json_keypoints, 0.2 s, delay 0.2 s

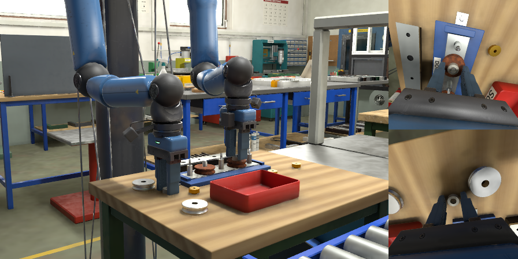R 450 -176 893, 0 0 -100, -100 -1 0, 33. L 412 75 931, 0 0 -100, 100 0 0, 36. Base. Camera 1235 -698 1191, -78 60 -17, 61 80 0
{"right": {"points": [450.2, -176.6, 1013.4, 476.5, -176.0, 893.4, 423.8, -176.4, 893.5]}, "left": {"points": [412.4, 75.1, 1050.8, 440.3, 74.7, 930.8, 384.3, 74.6, 930.8]}, "base": [0.0, 0.0, 0.000]}

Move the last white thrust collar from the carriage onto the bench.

{"left": {"points": [412.4, 75.4, 1046.1, 428.1, 74.9, 926.1, 397.0, 74.9, 926.0]}, "base": [0.0, -0.1, 0.000]}
